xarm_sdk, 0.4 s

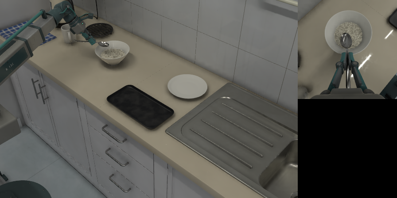R 735 80 137, 39 -39 -83, -71 -70 0, 5. Base. Camera -259 -1325 1131, 55 54 -64, 69 -72 -2
arm.set_servo_cartesian([734.7, 80.4, 136.7, 180.0, -33.4, -45.3])
arm.set_gripper_position(46)
base.move(0.0, 0.0, 0.0)

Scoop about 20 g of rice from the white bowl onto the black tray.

arm.set_servo_cartesian([739.9, 78.8, 131.8, 180.2, -19.9, -45.5])
arm.set_gripper_position(0)
